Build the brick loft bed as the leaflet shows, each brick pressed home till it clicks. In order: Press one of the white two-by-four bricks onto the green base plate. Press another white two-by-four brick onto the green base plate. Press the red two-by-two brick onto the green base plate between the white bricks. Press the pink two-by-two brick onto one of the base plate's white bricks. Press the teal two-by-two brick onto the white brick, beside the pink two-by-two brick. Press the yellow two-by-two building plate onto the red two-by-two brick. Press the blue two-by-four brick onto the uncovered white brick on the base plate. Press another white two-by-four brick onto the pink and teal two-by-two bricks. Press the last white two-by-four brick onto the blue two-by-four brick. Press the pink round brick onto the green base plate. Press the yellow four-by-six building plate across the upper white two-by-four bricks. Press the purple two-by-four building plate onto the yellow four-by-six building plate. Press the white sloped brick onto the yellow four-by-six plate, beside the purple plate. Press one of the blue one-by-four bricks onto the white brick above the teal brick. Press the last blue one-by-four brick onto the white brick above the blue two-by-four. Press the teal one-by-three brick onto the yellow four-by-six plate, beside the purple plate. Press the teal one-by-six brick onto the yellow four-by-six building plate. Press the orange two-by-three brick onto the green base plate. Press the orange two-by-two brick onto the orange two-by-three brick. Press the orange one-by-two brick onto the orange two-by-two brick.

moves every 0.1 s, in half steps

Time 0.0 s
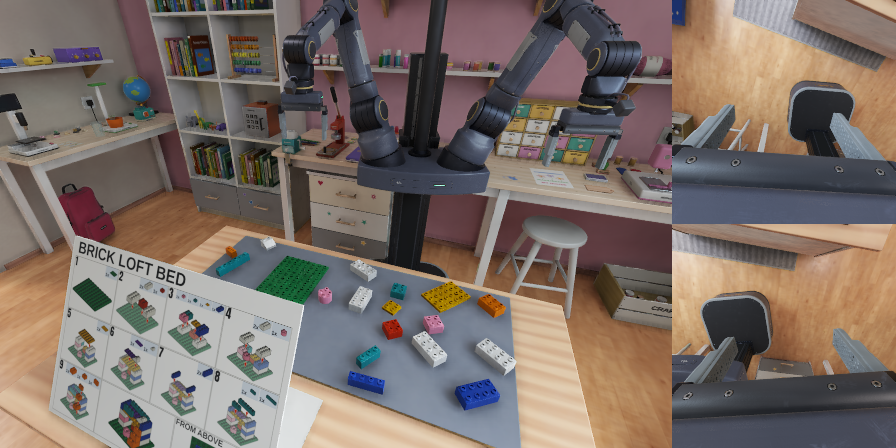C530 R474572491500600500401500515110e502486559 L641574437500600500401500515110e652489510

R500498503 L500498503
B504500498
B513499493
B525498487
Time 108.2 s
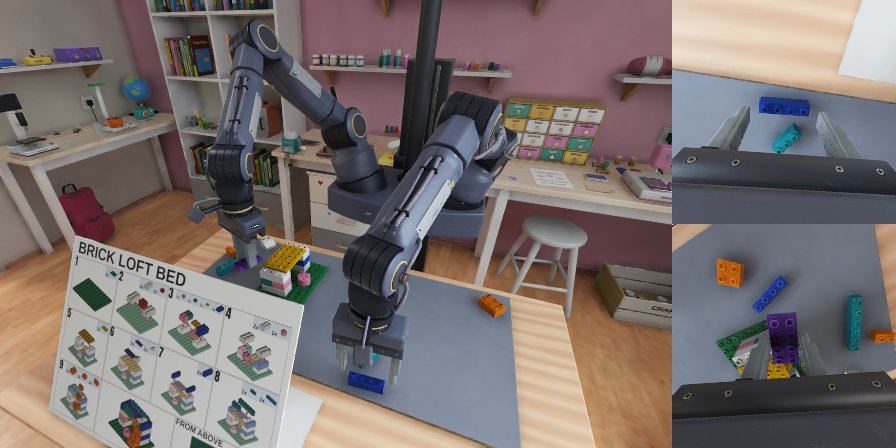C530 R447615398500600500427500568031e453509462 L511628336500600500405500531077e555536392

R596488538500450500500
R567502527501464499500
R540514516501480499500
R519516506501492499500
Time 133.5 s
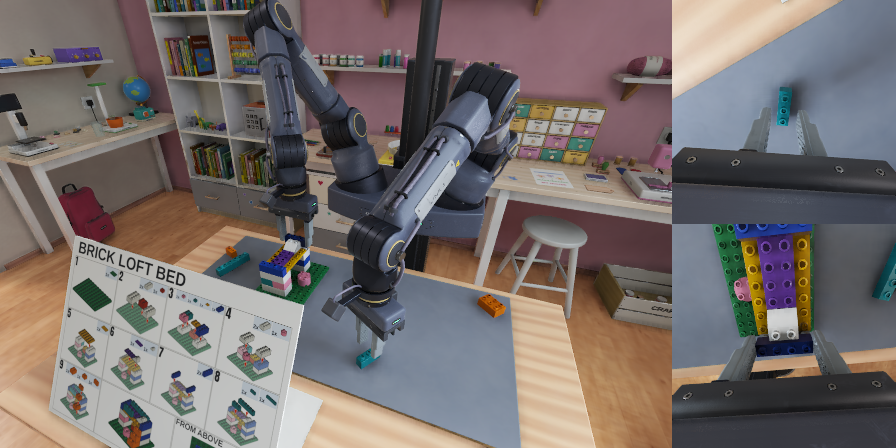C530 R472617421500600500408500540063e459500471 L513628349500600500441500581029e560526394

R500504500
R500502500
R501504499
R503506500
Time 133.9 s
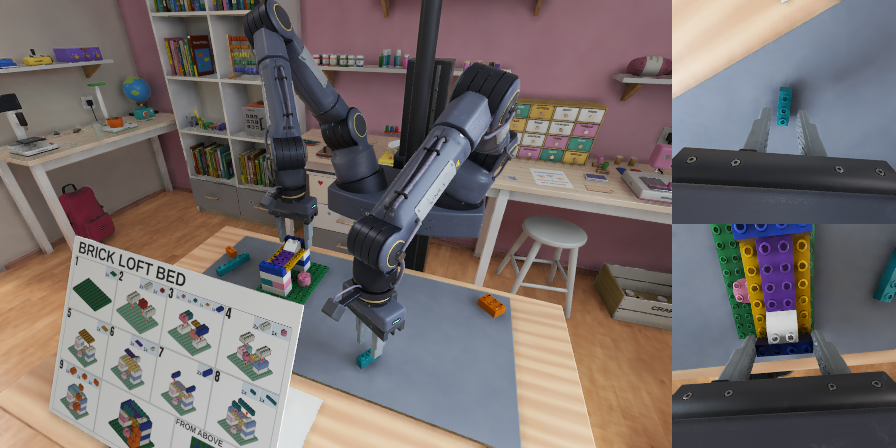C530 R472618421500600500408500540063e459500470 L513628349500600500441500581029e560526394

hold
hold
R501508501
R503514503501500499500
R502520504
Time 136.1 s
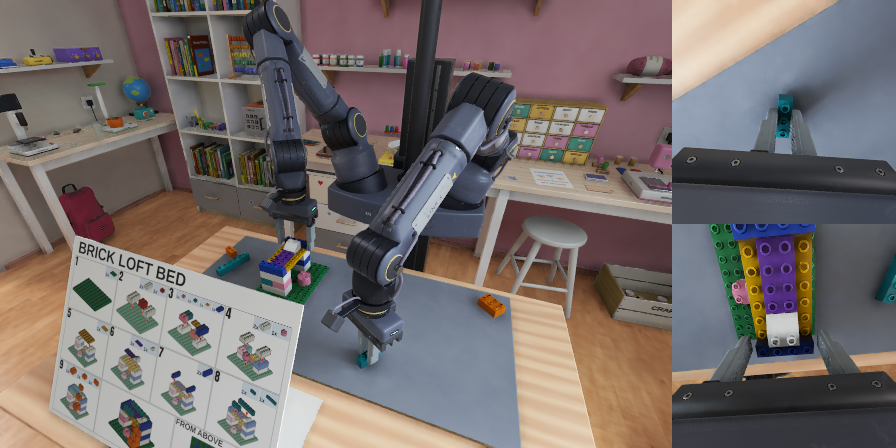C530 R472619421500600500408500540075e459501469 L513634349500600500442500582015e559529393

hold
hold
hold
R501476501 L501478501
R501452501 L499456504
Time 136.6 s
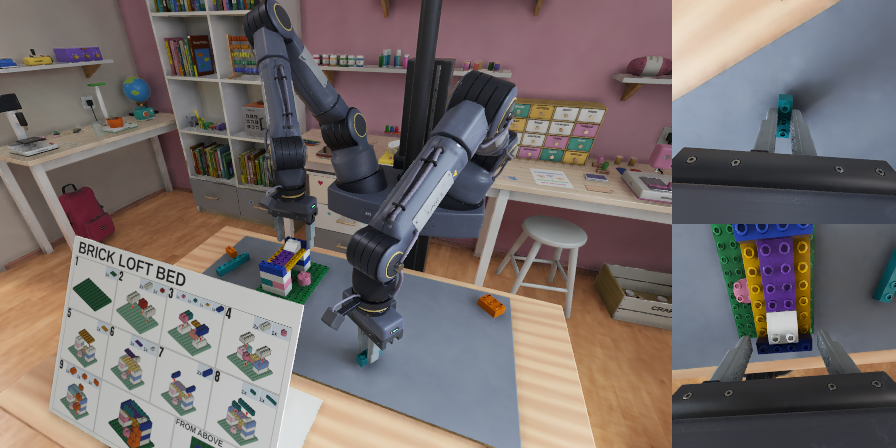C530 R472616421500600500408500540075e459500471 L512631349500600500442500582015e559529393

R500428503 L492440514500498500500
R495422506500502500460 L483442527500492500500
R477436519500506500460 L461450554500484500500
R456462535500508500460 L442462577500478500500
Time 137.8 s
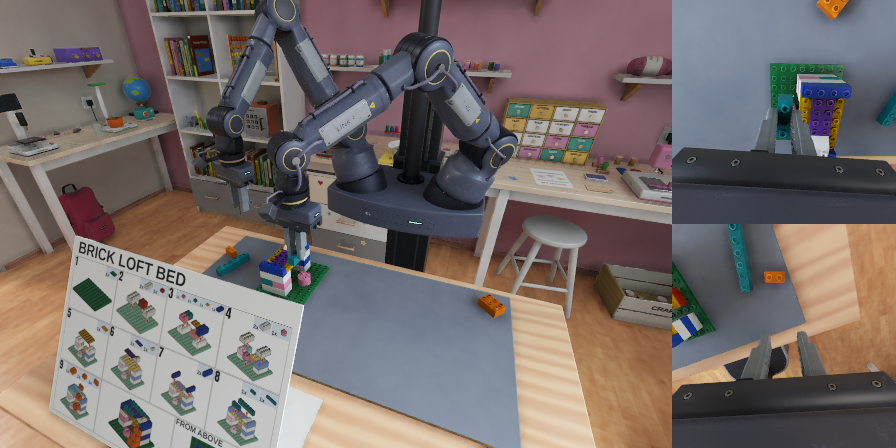C530 R432608449501600499422501562030e461494496 L476609395500600500411500546015e540515423

R490514510 L466512548500486500500
R500504503501502501500 L487534520500494500500
L499532504
R503498500500500500500 L501516501
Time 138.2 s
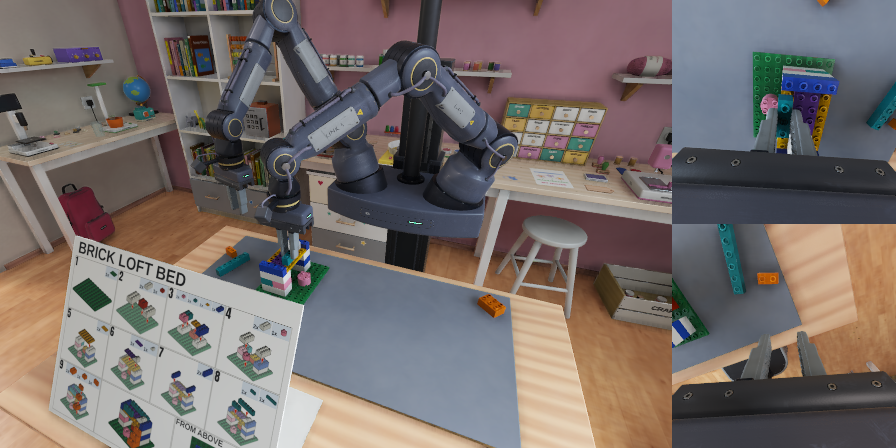C530 R430610450500600500423500564030e460494495 L471614402500600500409500540015e535518427

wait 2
R503498500
hold
L503500500
hold
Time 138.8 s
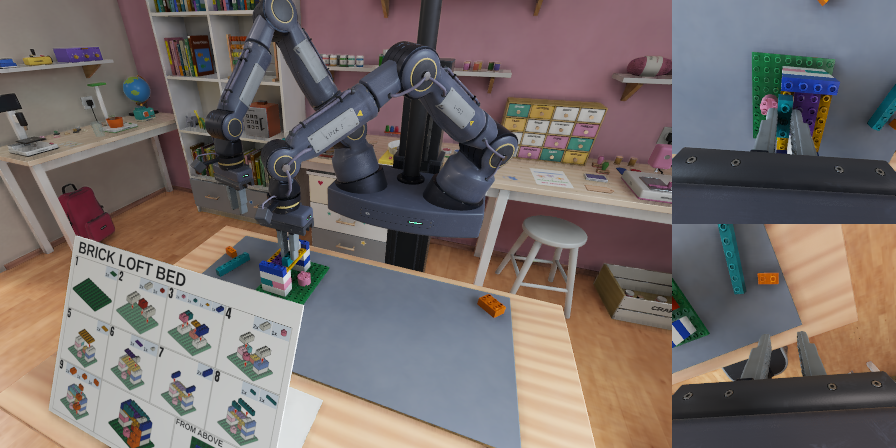C530 R430610450500600500423500563030e460494495 L471615402500600500409500541015e535518427

hold
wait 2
L501502499
L498506496
L497506497
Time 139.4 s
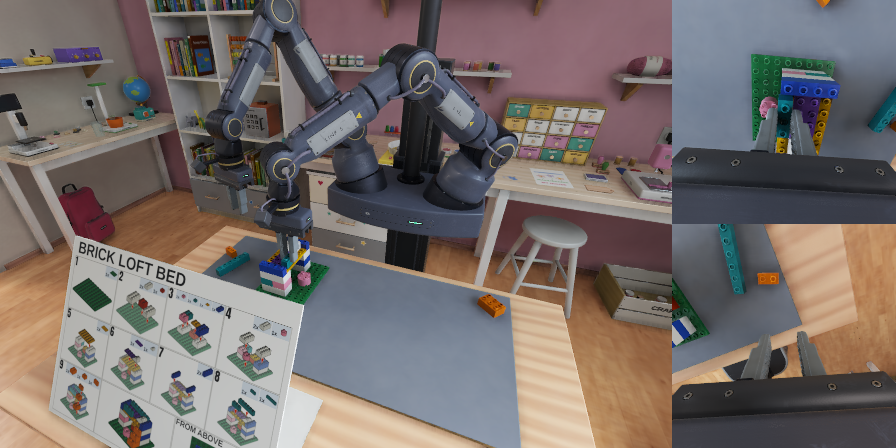C530 R430610450500600500423500563030e460494495 L470616401500600500409500541015e534519426

L499502499
L501502501
L501504501
L501504501
hold
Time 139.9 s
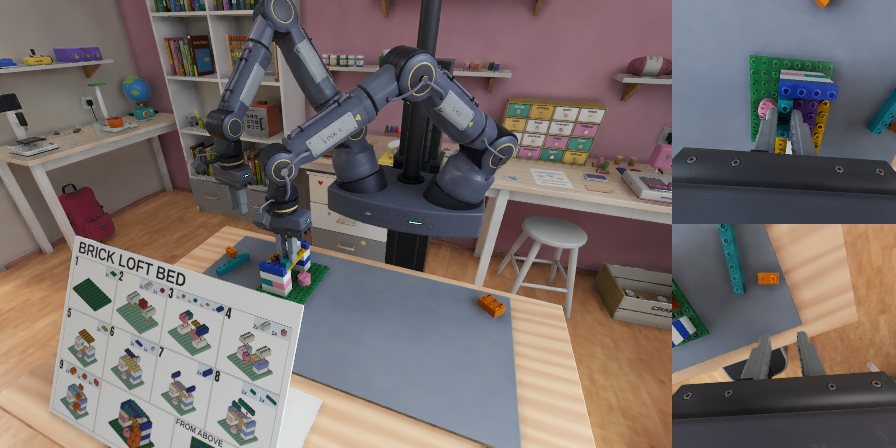C530 R430610450500600500423500563030e460494495 L470616401500600500409500541015e534520426

hold
L504510501
L506518503500500500500
L509524503
L509524503500500497500
L509526503
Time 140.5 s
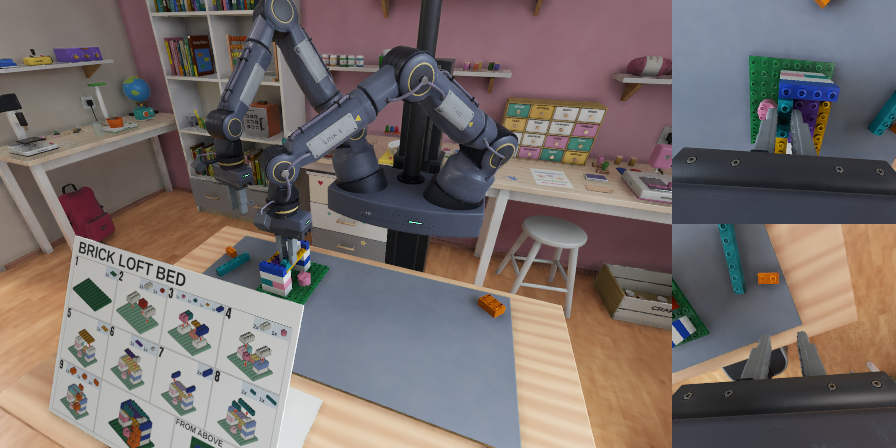C530 R430610450500600500423500563030e460494495 L470617401500600500409500540015e534520426

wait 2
L506514503501500499500
L503504500500500500512
L503502500
hold
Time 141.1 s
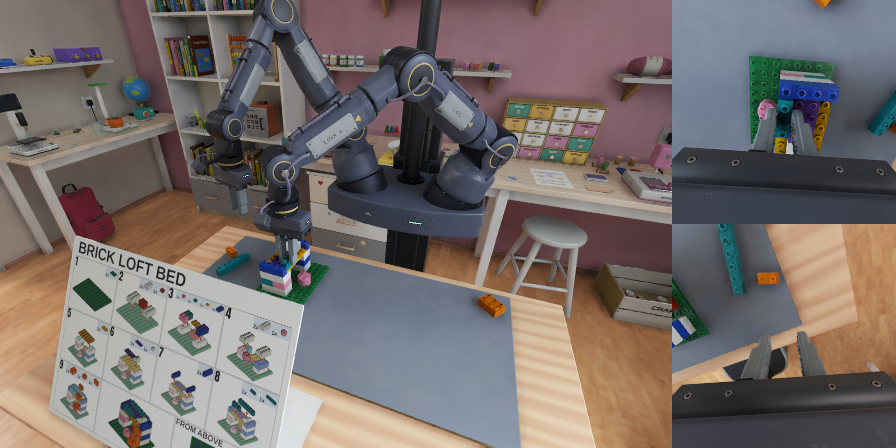C530 R430610450500600500423500563030e460494495 L470617401500600500409500540024e534521426

L501500501
hold
hold
L503480503
L509462503500500500519
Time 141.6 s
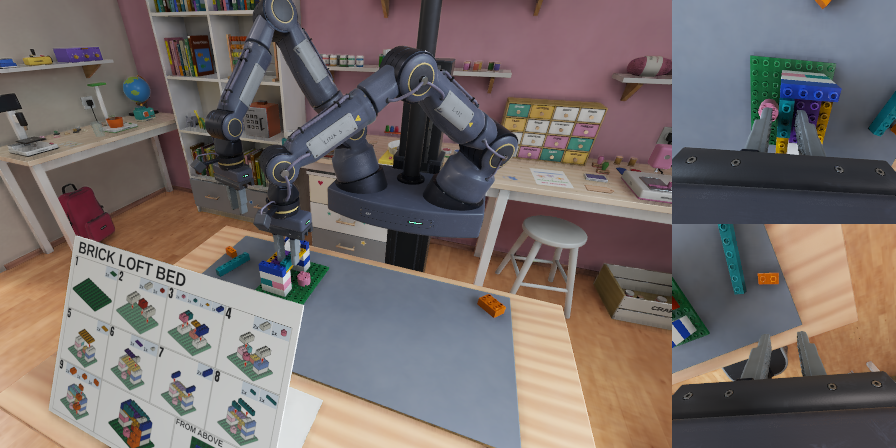C530 R430610450500600500423500563030e460494495 L470616401500600500409500540027e534520426

L534458496500494500500
R503500497 L566468491500486500500
R502508483e483512492 L599486485500478500500
R502520463 L618504482500474500500
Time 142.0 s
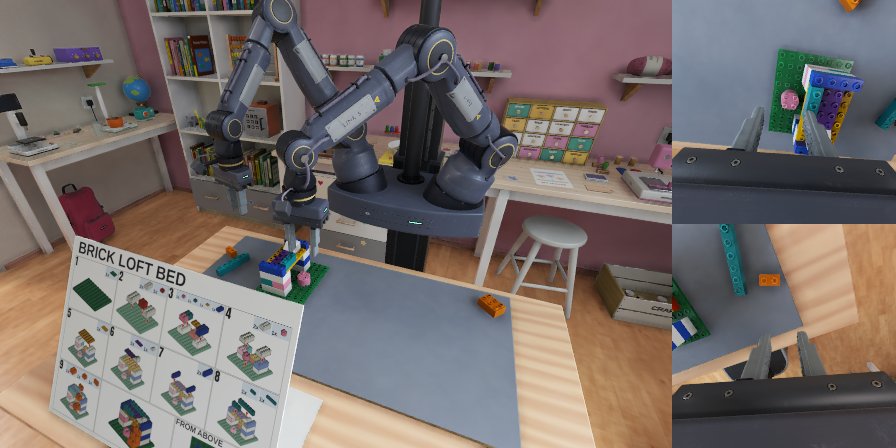C530 R430610449500600500423500563030e458495495 L479609400500600500406500534045e543510426

R501538432 L624516482500474500500
R500550407 L627518482500474500500
R502558398 L627520482500472500500
R503556407 L627520482500472500500
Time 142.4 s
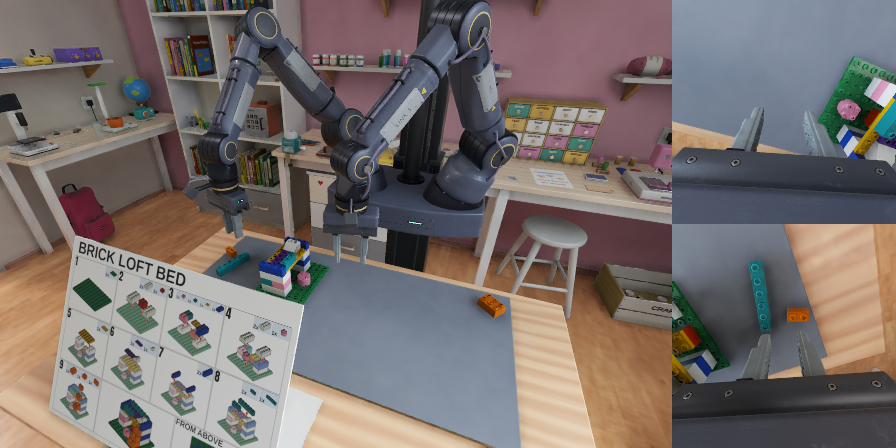C530 R429621431501600500423500563030e449505480 L509614395499600500401499512045e557500425

R501544438 L624520485500474500500
R500532467 L625518483501474499500
R501516490 L627518482501474499500
L624520482500474500500
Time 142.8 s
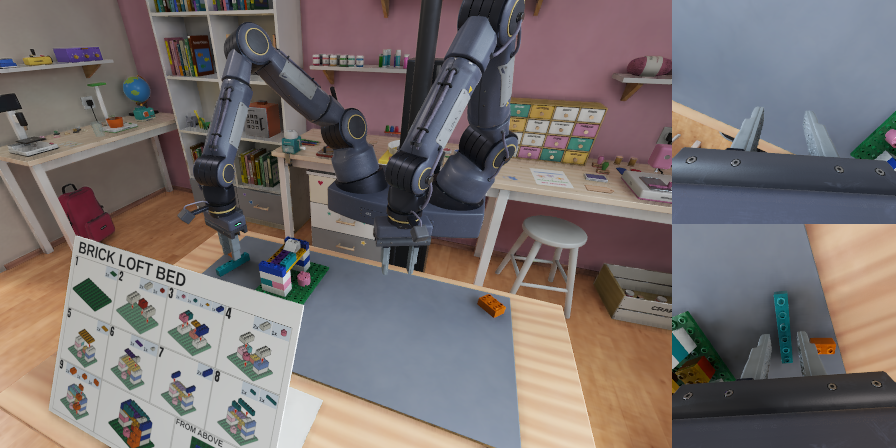C530 R429629422500600500423500563030e446511471 L535618390499600500400499493045e569496422

L627520482500472500500
L623518483499474499500
L624520482499474499500
L627520482500474500500
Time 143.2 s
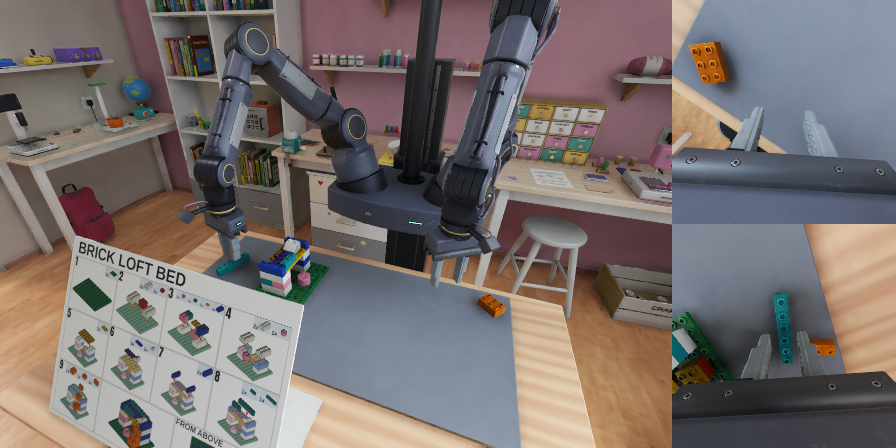C530 R429628422500600500423500563030e446511471 L561622386499600499404499473045e581494417

L620520483501474499500
L610520485501476499500
L576522489500484500500
L541522494499490499500
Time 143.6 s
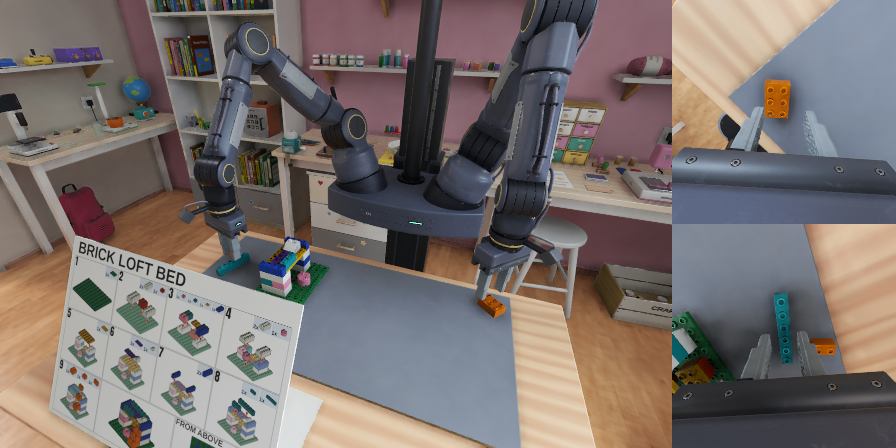C530 R429628422500600500423500563030e446511471 L583627383499600500409499458045e592496412

L516514498499496499500
hold
hold
hold
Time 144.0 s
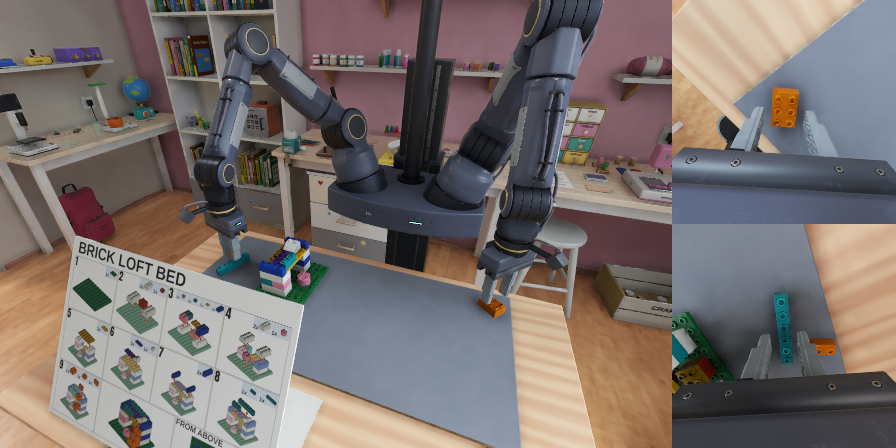C530 R429628422500600500423500563030e446511471 L585629383500600500410500456045e592497410

L501500501
hold
R501504501
R501516501
R500524500
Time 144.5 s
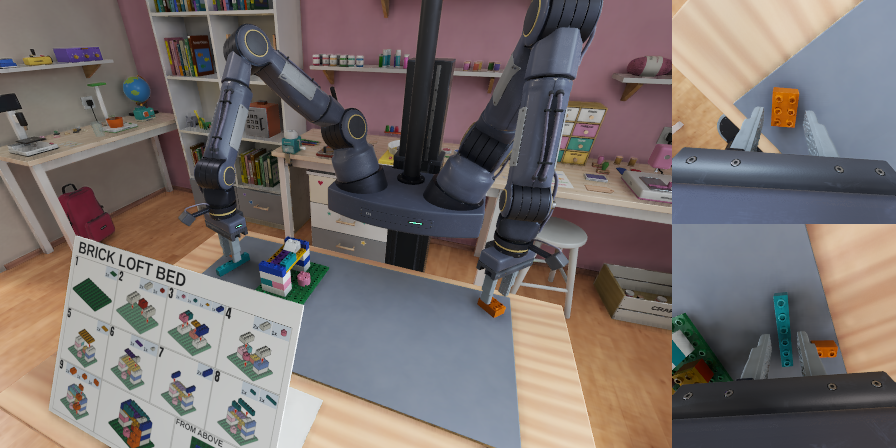C530 R429630422500600500423500563030e445512471 L585629383500600500410500456045e592497410

R500526500
R500520500
R501510501500498500500
hold
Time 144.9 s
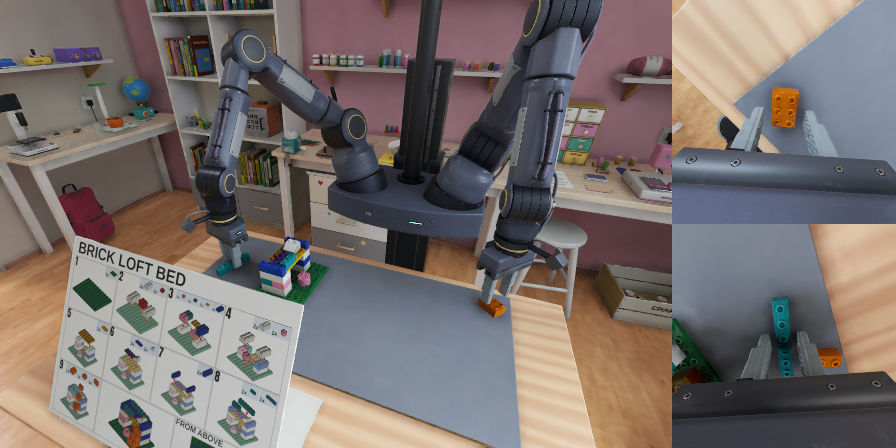C530 R429634422500600500422500563030e444515469 L585629383500600500410500456045e592497410

R501498501
R501498501499500501471
hold
hold
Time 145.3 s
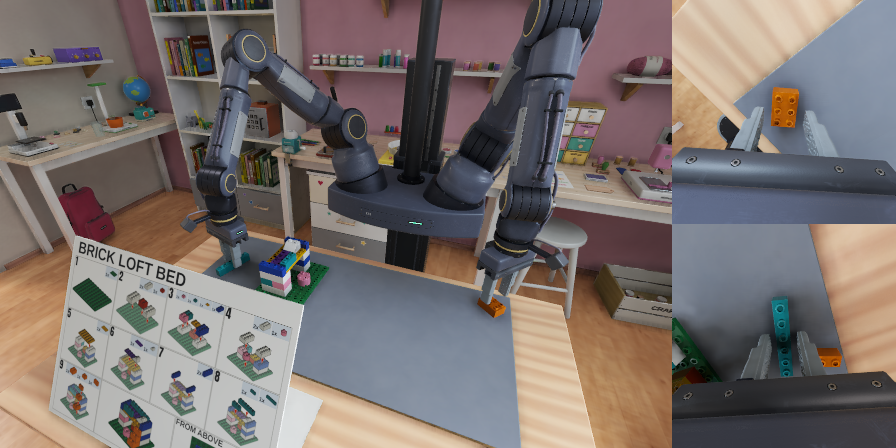C530 R429634422500600500422500563030e444514469 L585629383500600500410500456045e592497410

hold
hold
hold
hold
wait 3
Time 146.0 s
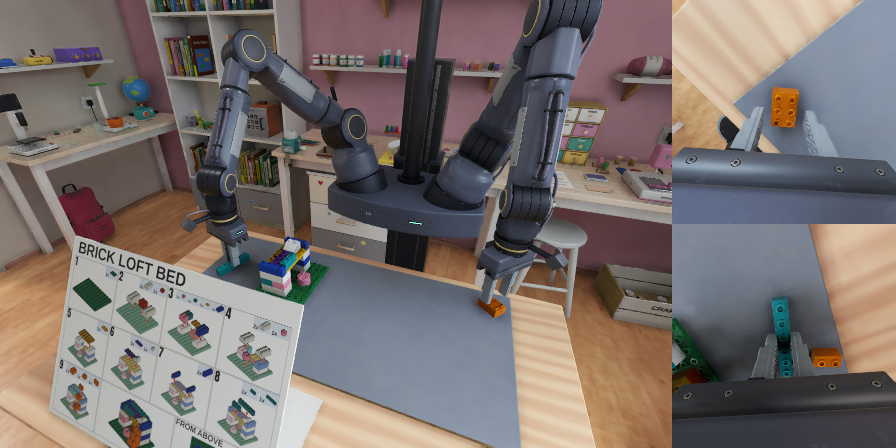C530 R429634422500600500422500563015e444514469 L585629383500600500410500456045e592497410

R501480501
R503462500
R510450498500498500500
R521448495501496499500
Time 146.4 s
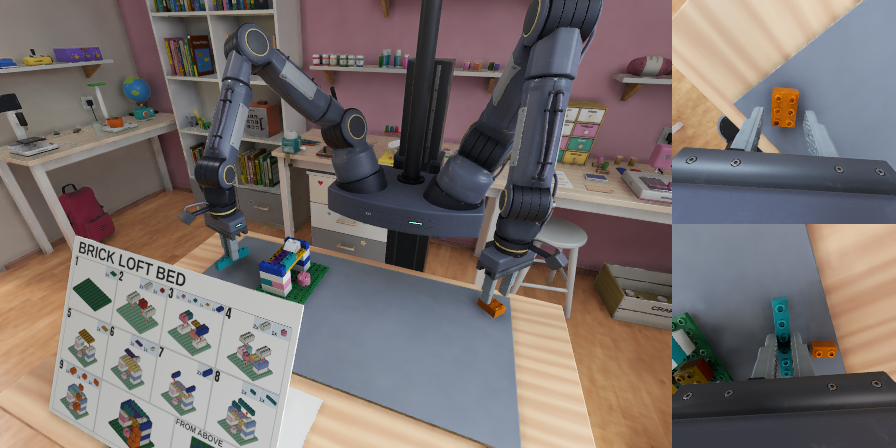C530 R430628421500600499422500562015e446511471 L585629383500600500410500456045e592497410

R545448487501490499500
R567450481500484500500
R587448474500480500500
R597446473500478500500
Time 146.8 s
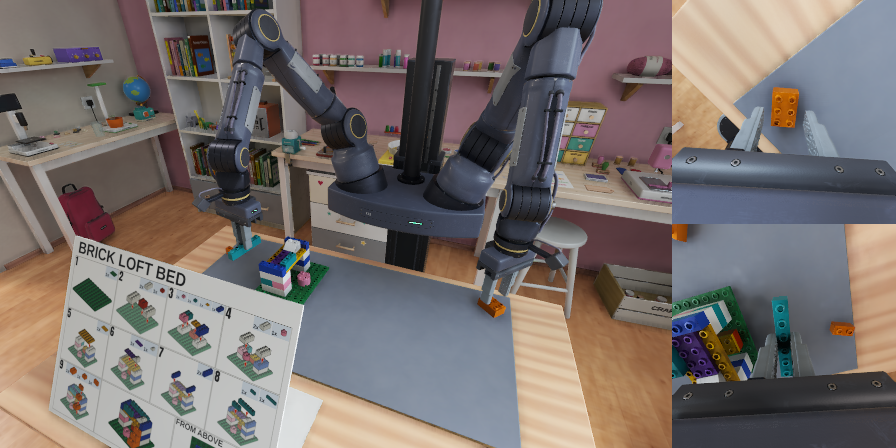C530 R443617417500600500416500554015e453504473 L585629383500600500410500456045e592497410

R592450471500478500500e530478500
R584458475500480500500e521486498
R556486484500486500500
R531510490500492500500
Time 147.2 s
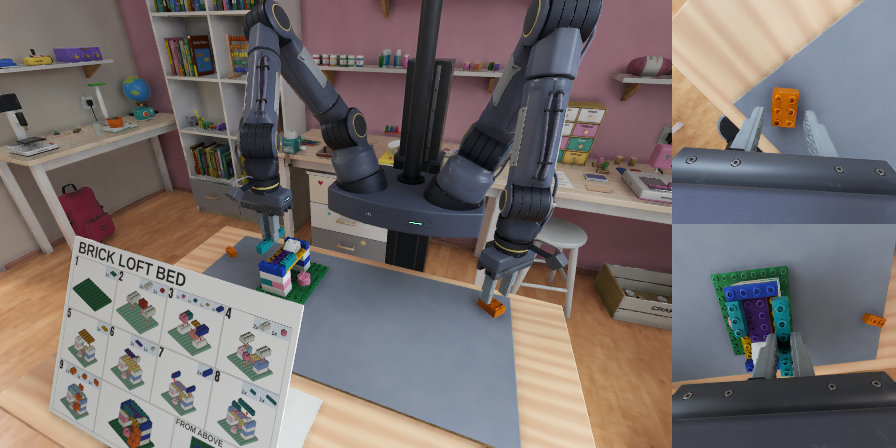C530 R459609412500600500409500541015e458500472 L585629383500600500410500456045e592497410

R513518498
R504510501
hold
R500502503
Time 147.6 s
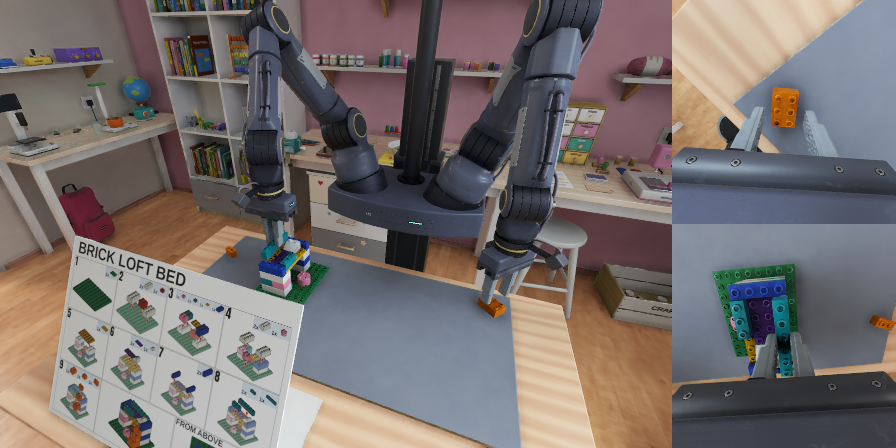C530 R461612411500600500409500540015e458501470 L585629383500600500410500456045e592497410

hold
hold
R501502501
R503506503
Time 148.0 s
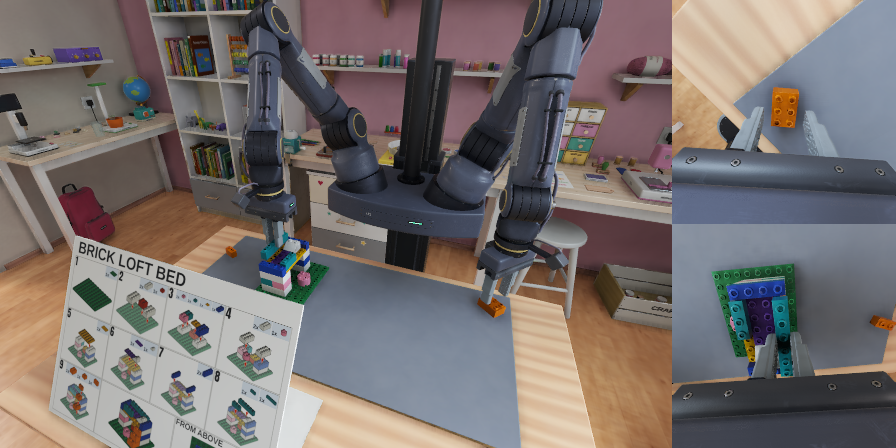C530 R460612412500600500409500540015e458501470 L585629383500600500410500456045e592497410

R503510503
R501508501
R500504500
hold
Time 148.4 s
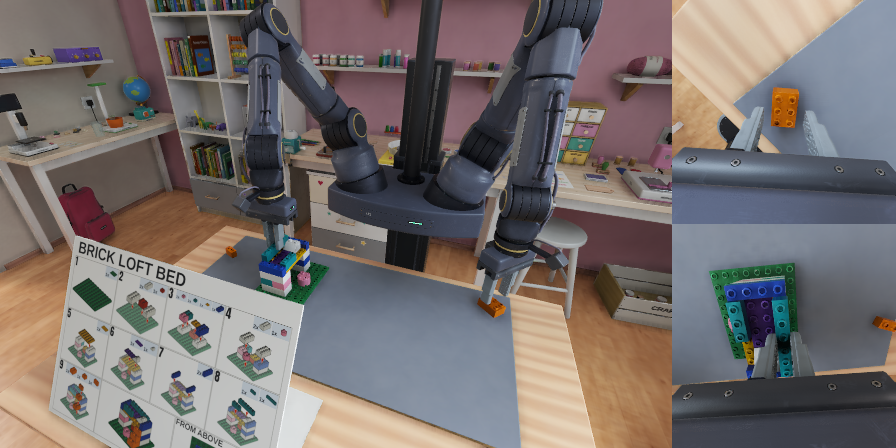C530 R461614412500600500409500540015e457502469 L585629383500600500410500456045e592497410

hold
R503502500
R506508500
R504510501
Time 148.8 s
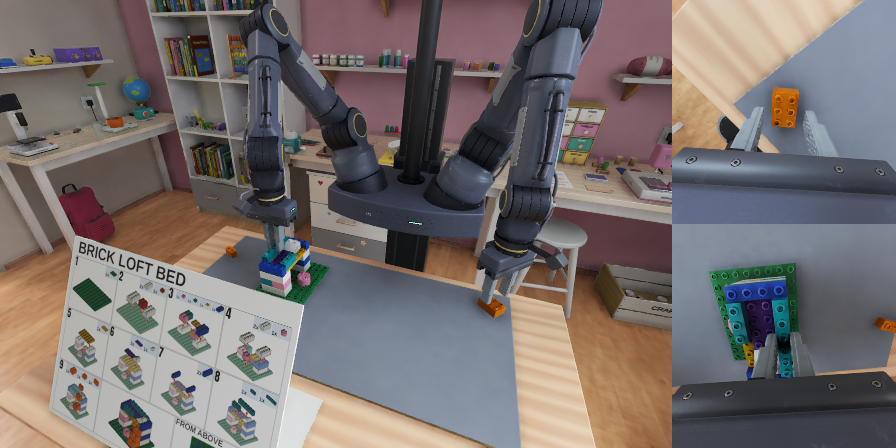C530 R461616411500600500408500540015e457503468 L585629383500600500410500456045e592497410

R501508501
R501504501
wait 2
R503510503501500499500
R502518504
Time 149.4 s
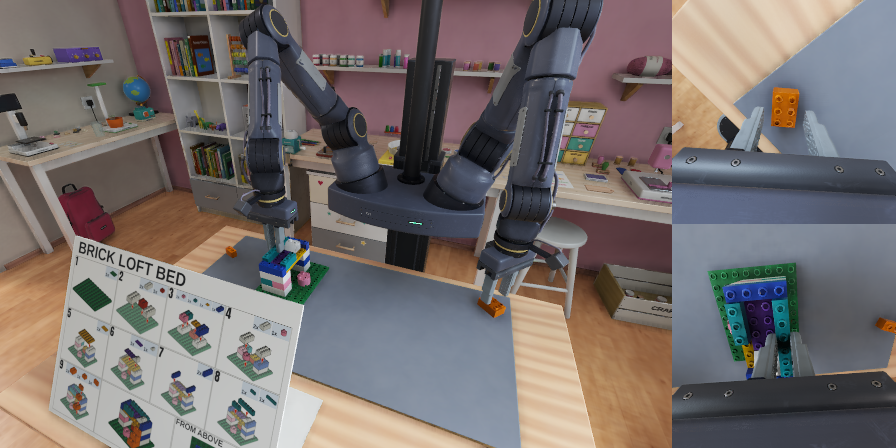C530 R461616411500600500408500540015e457503468 L585629383500600500410500456045e592497410

R502526507
R503530508503500500500
R503528508504500498500
hold
hold
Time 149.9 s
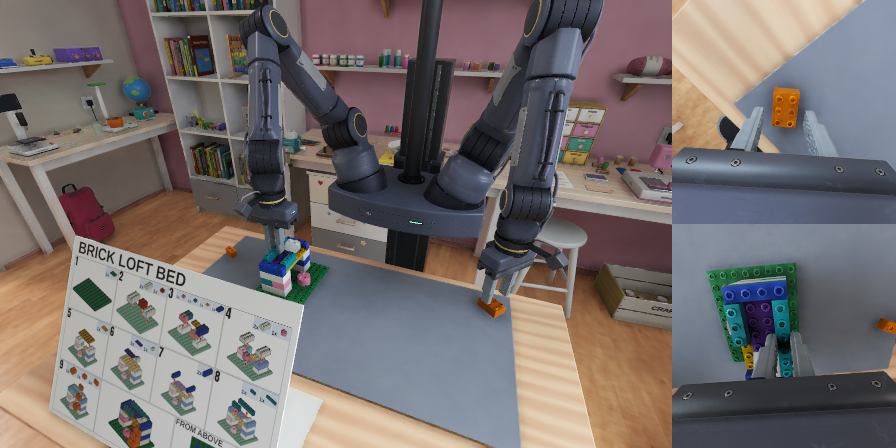C530 R461617412500600500408500540015e457503467 L585629383500600500410500456045e592497410

R502514504501500499500 L500510500
R501502501500500500500 L500522500
R501500501 L500528500
L501526501
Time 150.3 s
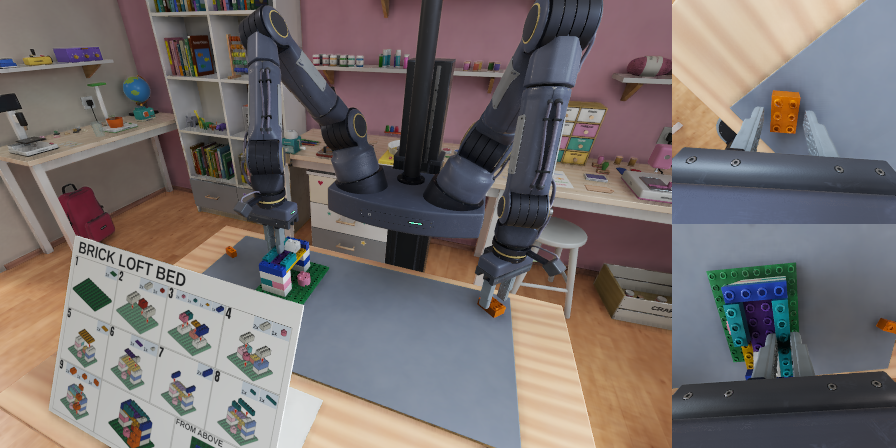C530 R461617412500600500408500540015e457503467 L585633383500600500410500456045e591500407

L503516503
hold
L501500501
R501500501500500500512 L501500501500500500460
L501500501500500500460
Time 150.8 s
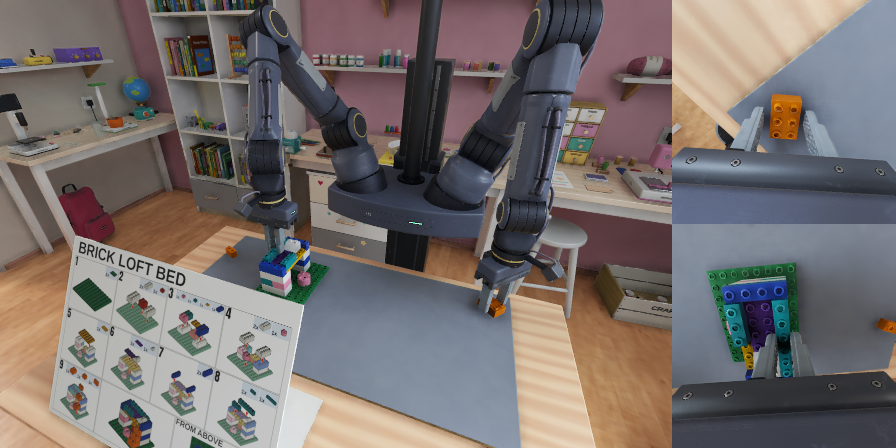C530 R461617412500600500408500540015e457503467 L585635383500600500410500456045e590501405

L501498501500500500460
hold
L501500501500500500463
hold
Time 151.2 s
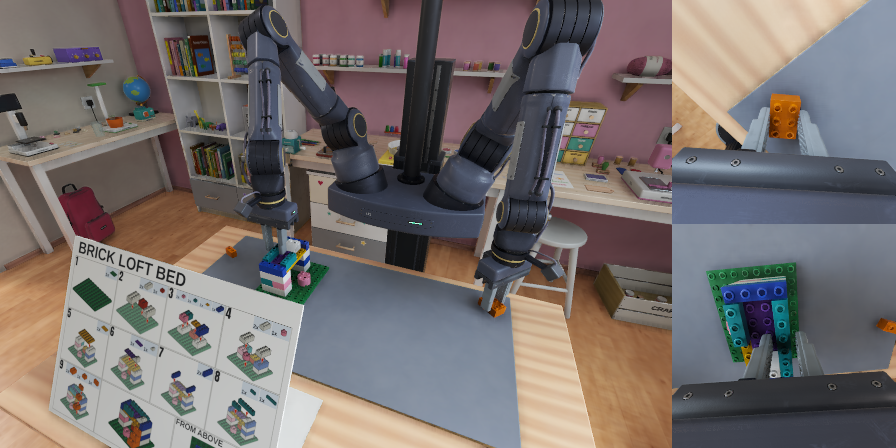C530 R461617412500600500408500540027e457503467 L585635383500600500410500456031e590501405

hold
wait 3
R503482500 L501478501
R501466501499502499519 L496454502500504500500
R486464509499510499500 L472446509500520500500
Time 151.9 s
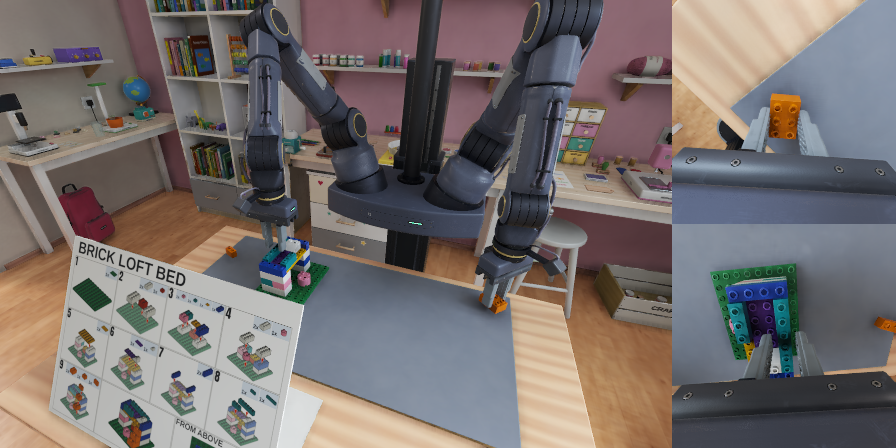C530 R461613411500600500409500541027e458502469 L584630383500600500410500457031e591498409

R462474520500520500500 L447454519500538500500
R432484532500532500500 L424468525500554500500
R408488543500540500500 L412480530500562500500
R391490552500548500500 L405484531500566500500
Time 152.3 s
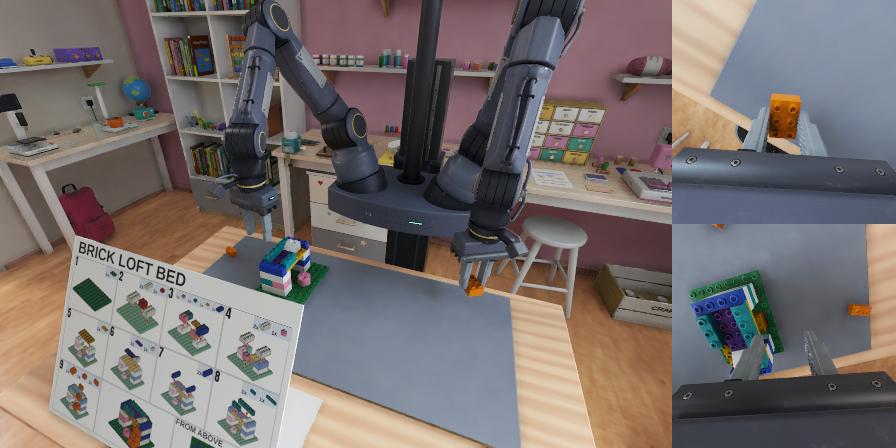C530 R448609417500600500420501559046e457500476 L570623387500600500400500492031e587494416

R391490552500550500500 L405484531501566501500
R397492549501548501500 L406486530501568501500
R408494546501542501500 L405486531500568500500
R439504530500528500500 L406484530500566500500
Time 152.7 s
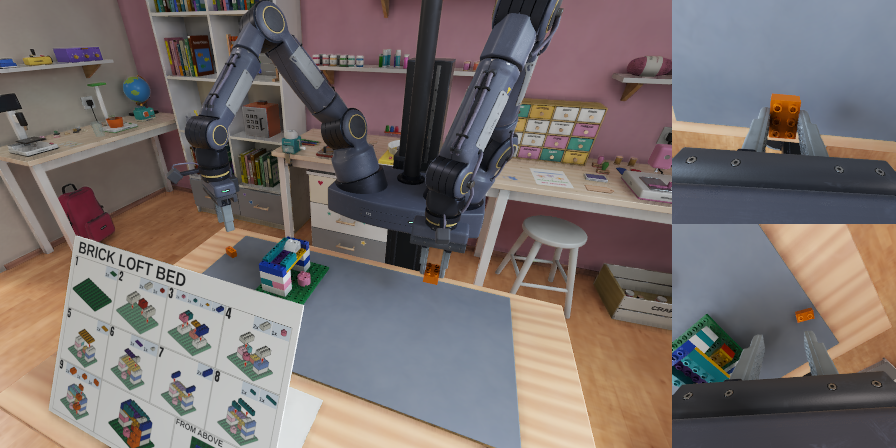C530 R426608428501600500445500583046e454500482 L549620394501600500409500541031e580494419

R471512517499514501500 L409484530500564503500
R492510506 L406486530500568503500
L408486531500566500500
R503498500 L408484531500566500500
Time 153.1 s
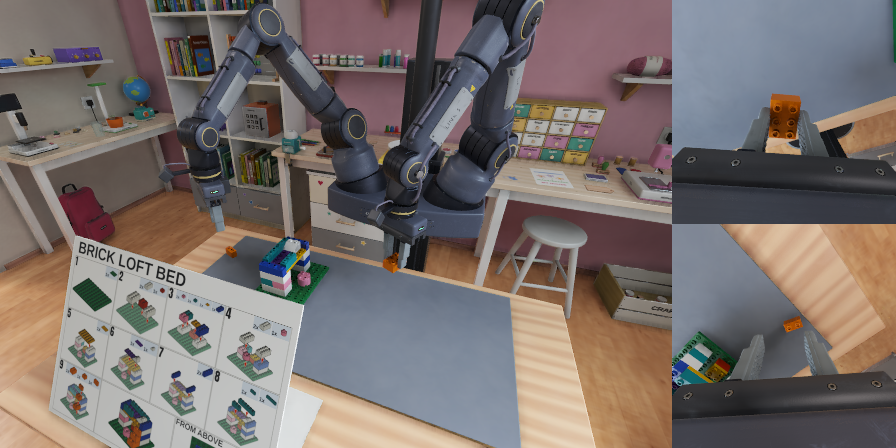C530 R421610430500600500450500587046e453501482 L529617400500600500439500579031e572496419

L408484531500566500500
L409484530501566501500
L408486529500566503500
L408486529499566501500
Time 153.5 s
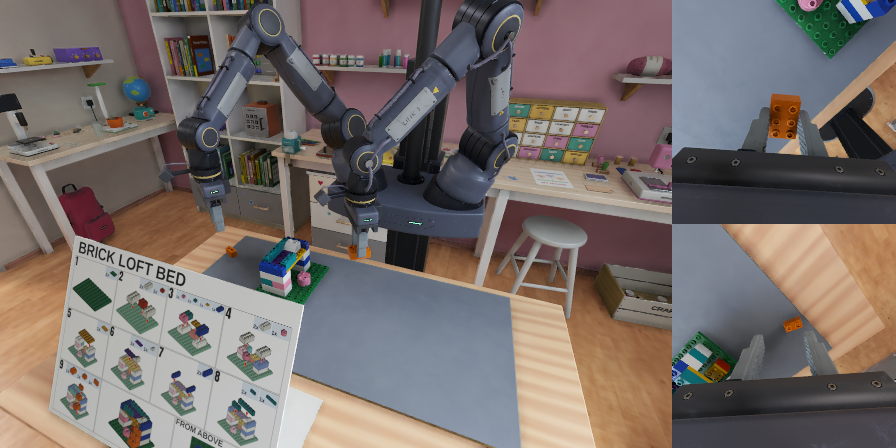C530 R421610430500600500450500586046e453501482 L508614407500600500484500599031e564500417

L408484531499566501500
L409486530500566500500
L417498527500560500500
L444538519501540501500
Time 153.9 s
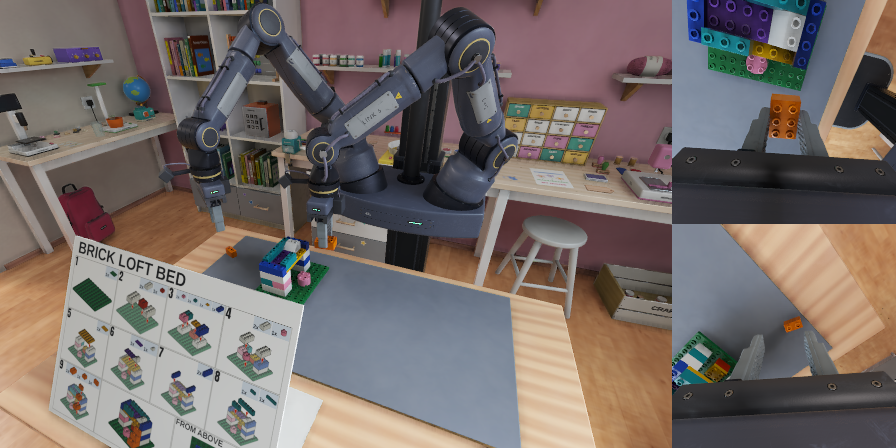C530 R421610430500600500450500586046e453501482 L489612413501600500531500595031e553508416

L469574512500522503500
L490588505499508501500
L499578501499502501500
L503548500
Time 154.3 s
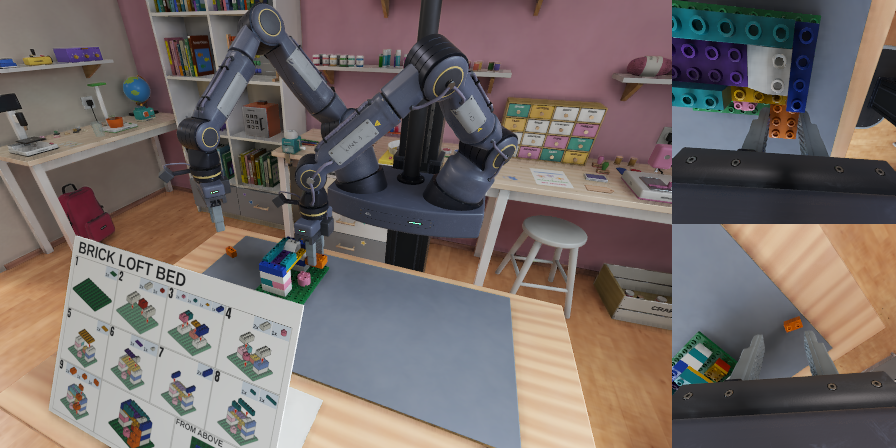C530 R421610430500600500450500586046e453501482 L485628414500600500540500591031e544518415

L503522500
hold
L503500500500500500500
hold
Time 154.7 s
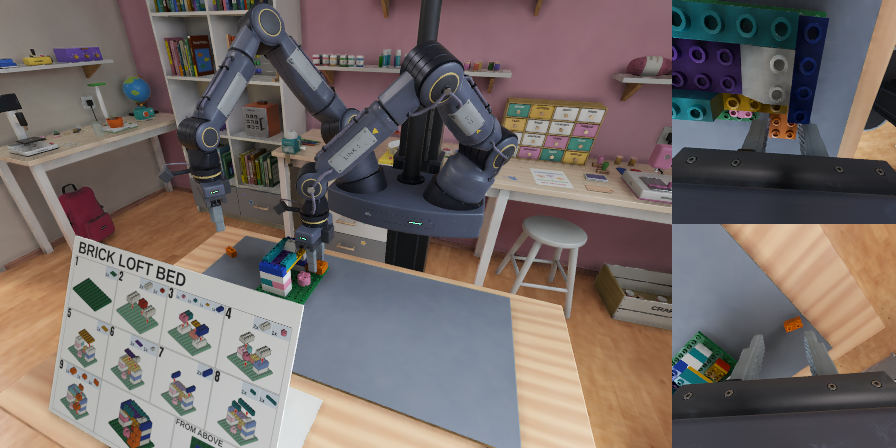C530 R421610430500600500450500586046e453501482 L485631414500600500540500592031e543519414

hold
hold
hold
L501498501
L501496501
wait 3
L501502501
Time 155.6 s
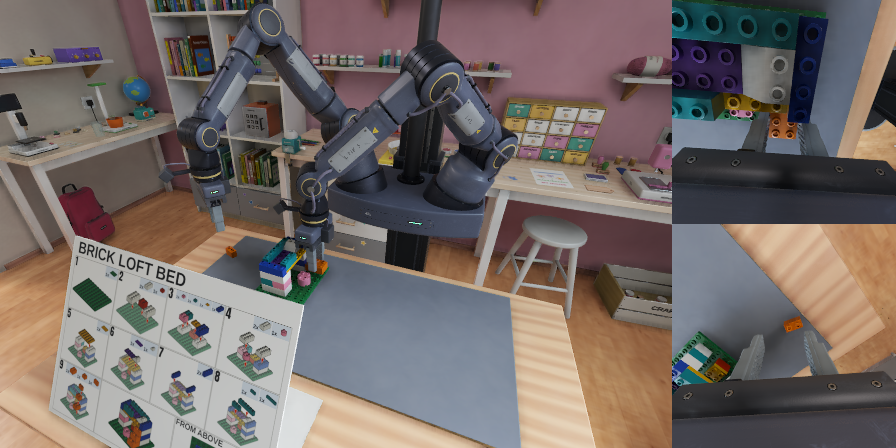C530 R421610430500600500450500586046e453501482 L485631414500600500540500592031e543519414

L500506503
L500506503
L500504503
L501504501
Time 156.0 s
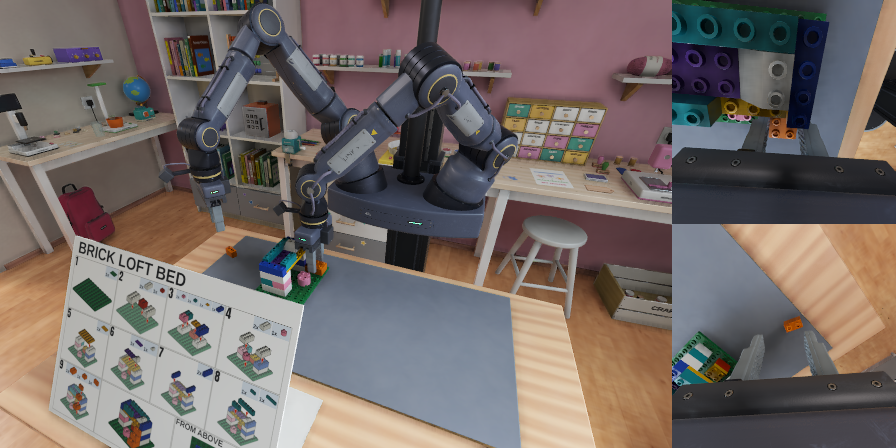C530 R421610430500600500450500586046e453501482 L484632414500600500540500592031e542520414

L501504501
L503504500
hold
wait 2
L506512503
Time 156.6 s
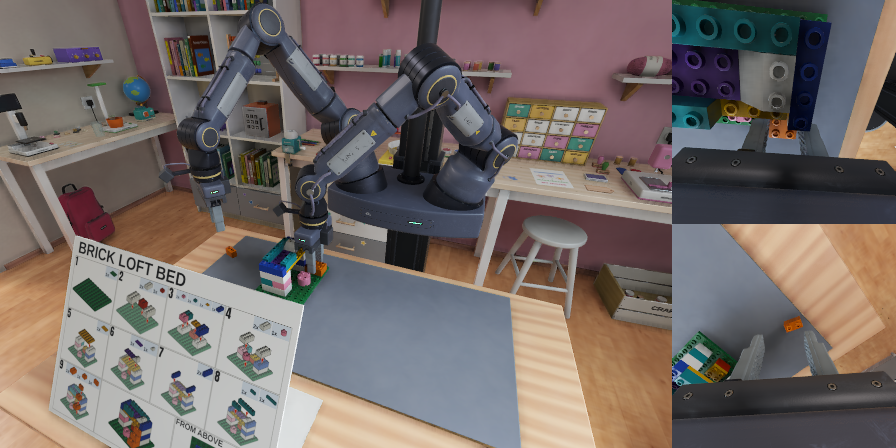C530 R421610430500600500450500586046e453501482 L484632414500600500540500592031e542520414

L509520503501500499500
L510528504501500496500
L513534504
L513532504
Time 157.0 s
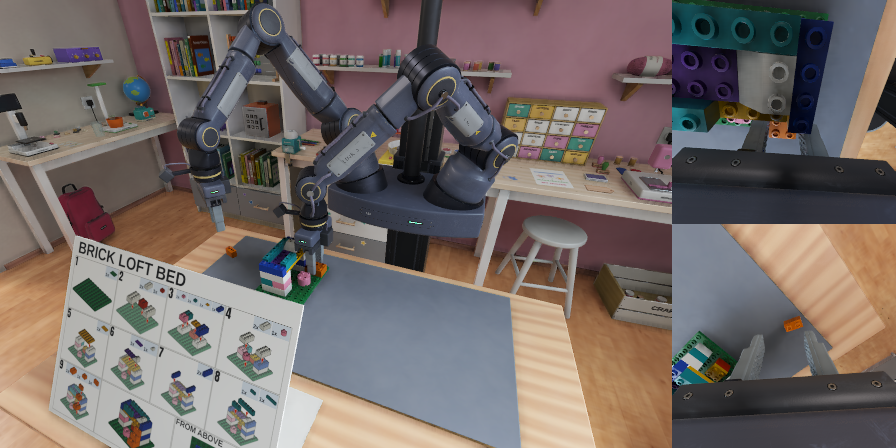C530 R421610430500600500450500586046e453501481 L484633414500600500540500592031e541521414

hold
hold
L509516503500500497500
L504504501500500500510
L503500500500500500508
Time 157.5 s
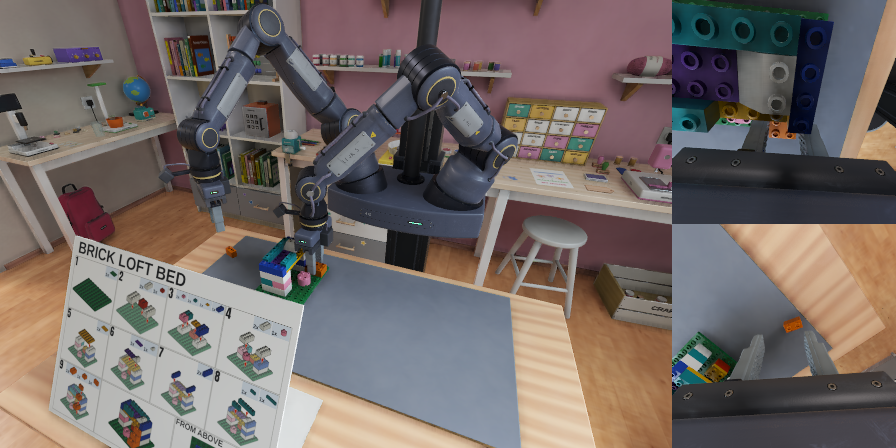C530 R421610430500600500450500586046e453501482 L484633414500600500540500592031e541521414

hold
hold
hold
L501498501
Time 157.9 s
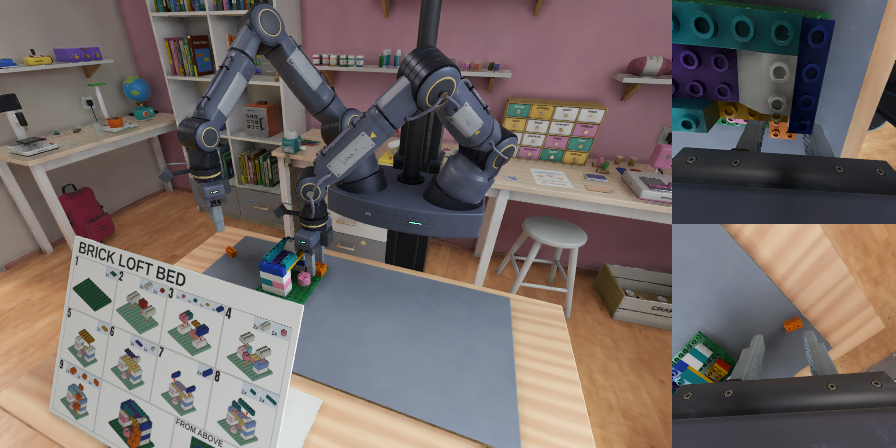C530 R421610430500600500450500586046e453501482 L484633414500600500540500592039e541521414

hold
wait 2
L504482501
L508464500500500500504
L528456496
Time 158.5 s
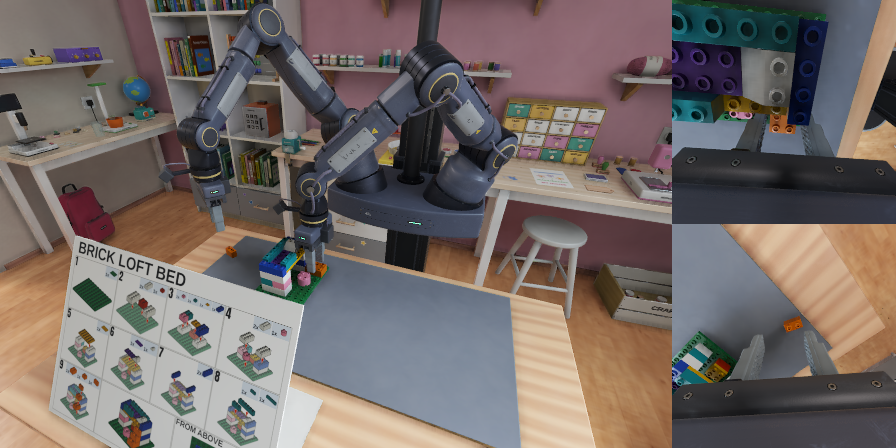C530 R421610430500600500450500586046e453501482 L485630414500600500540500592039e543519415

R504500498 L555456491e552458488
R512504481 L586456484
R523510458e489516473 L607458482
R537520425 L617462481
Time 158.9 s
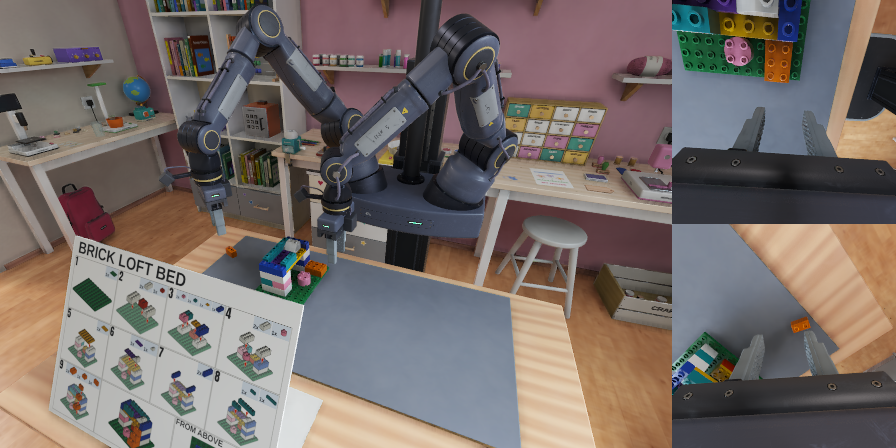C530 R424611425500600500450500586046e452503479 L501621411500600500540500592043e558508412

R548526399 L617462481
R557530383500500500500 L618460479
R556530385 L615462479
R554532386 L610464482
